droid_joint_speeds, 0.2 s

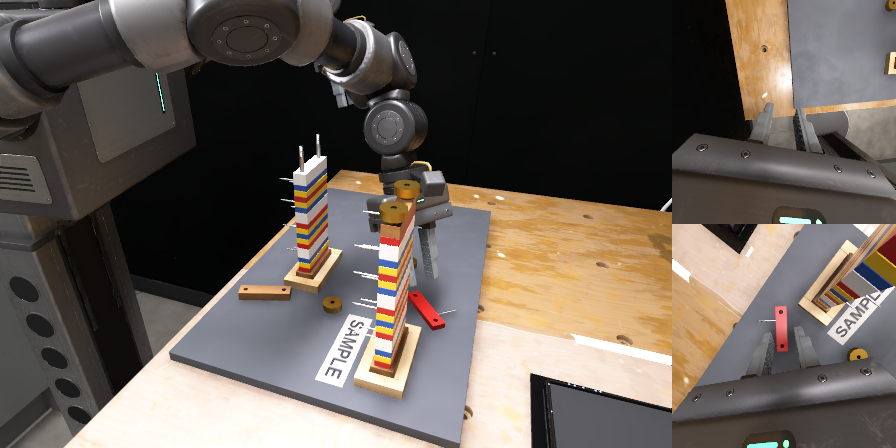R joints 109 -3 -125 77 -73 9 36, 620 -108 80, 24 -28 -93, -75 -66 0, 29. L joints 141 61 -119 134 -74 16 -43, 425 348 218, 27 -13 -95, -44 -90 0, 29. Torso joints 705. Base. Camera 612 -628 436, -19 86 -48, 98 21 -1

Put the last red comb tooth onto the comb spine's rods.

[-0.16, -0.18, -0.10, -0.52, -0.11, 0.21, 0.14, 0.73, 0.00, 0.01, 0.00, 0.00, 0.00, 0.00, 0.00, 0.74, 0.001, 0.000, 0.000, 0.00]
